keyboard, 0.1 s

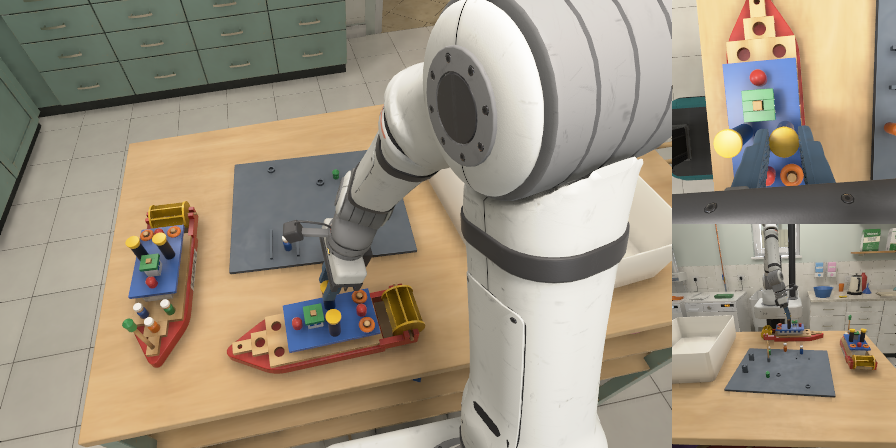R -44 647 361, -29 96 -6, -20 0 98, 25. Base. Camera 796, -4 79 61, 100 5 0

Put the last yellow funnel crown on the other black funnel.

> f2 x12
